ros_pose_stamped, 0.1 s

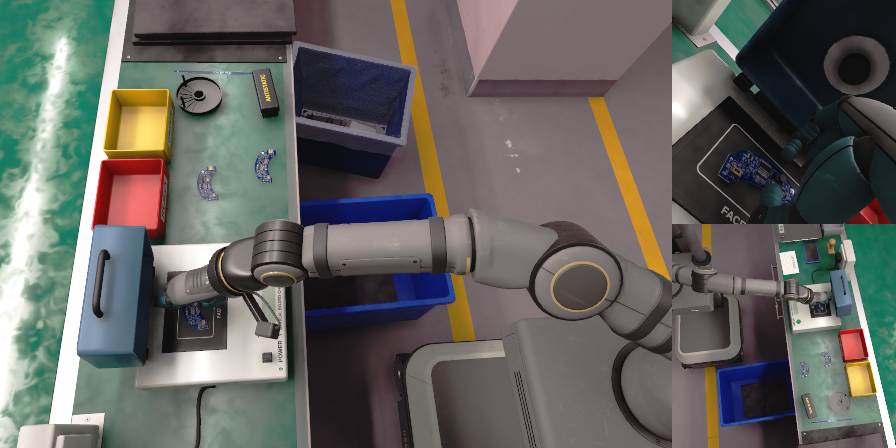R 223 663 64, 0 14 -99, 0 99 14, 15, tips 14 20 90, 14 58 93, 5 37 56. Camera 48 527 745, 40 -11 -91, -7 -99 9
pose: {position: {x: 0.2231, y: 0.6633, z: 0.0638}, orientation: {x: 0.001, y: 0.998, z: 0.069, w: 0.001}}
gripper: {position: 0.0146}
thumb: {thumb_x: 0.0144, thumb_y: 0.0202, thumb_z: 0.0901}
index: {index_x: 0.0144, index_y: 0.0576, index_z: 0.0925}
middle: {middle_x: 0.0054, middle_y: 0.0371, middle_z: 0.0564}

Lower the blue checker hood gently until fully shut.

pose: {position: {x: 0.2229, y: 0.6508, z: 0.0931}, orientation: {x: 0.001, y: 0.998, z: 0.069, w: 0.001}}
gripper: {position: 0.0207}
thumb: {thumb_x: 0.0139, thumb_y: 0.0174, thumb_z: 0.0907}
index: {index_x: 0.0135, index_y: 0.0630, index_z: 0.0919}
middle: {middle_x: 0.0054, middle_y: 0.0371, middle_z: 0.0606}
